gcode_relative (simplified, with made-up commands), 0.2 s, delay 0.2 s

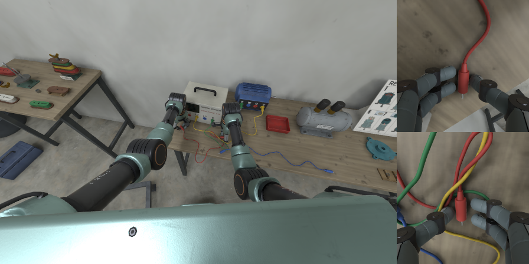R 531 -181 17, 0 -4 -100, 100 -8 0, 20, tips 0 -19 145, 12 18 146, -12 18 146. L 613 73 17, 3 2 -100, -51 86 0, 17, tips 0 17 145, 12 -17 146, -12 -16 146. Base. Camera 123 -4 721, 54 -3 -84, -5 -100 0

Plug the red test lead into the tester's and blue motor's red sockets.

T1 G91 G1 X-0.2 Y0.4 Z-1.0 A0.0 B0.0 C0.5 S10.3
T1 M100 (thumb) 0.0 1.6 0.0
T1 M100 (index) 0.0 -1.1 0.0
T1 M100 (middle) 0.0 -1.5 0.0
T2 G91 G1 X0.0 Y0.0 Z0.0 A0.0 B0.0 C0.0 S0.0
T2 M100 (thumb) 0.0 0.5 0.1
T2 M100 (index) 0.0 1.0 0.0
T2 M100 (middle) 0.0 -1.4 0.1
